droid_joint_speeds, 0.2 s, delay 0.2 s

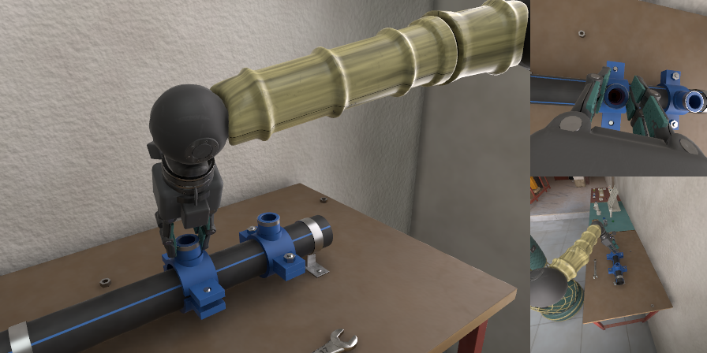R joints 100 27 78 108 65 79 92, 787 18 146, 51 -6 -86, -12 -99 0, 36. Torso joints 599. Camera 250 182 453, 80 -46 -37, -51 -86 -4

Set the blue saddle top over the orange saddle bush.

[-0.03, -0.01, -0.02, -0.01, -0.03, -0.02, 0.01, 0.74, 0.000]
